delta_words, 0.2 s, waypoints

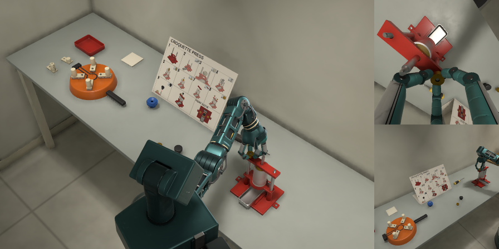R 230 1329 1075, 0 100 0, -88 0 48, 21, tips 0 -17 151, 16 10 152, -19 11 152. Base. Camera 1537, -1 73 68, 100 1 0

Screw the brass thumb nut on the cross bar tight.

R left 1 up 1 away 2 tipaway 0 open 1t500500500i501501500m499501500 B500500500
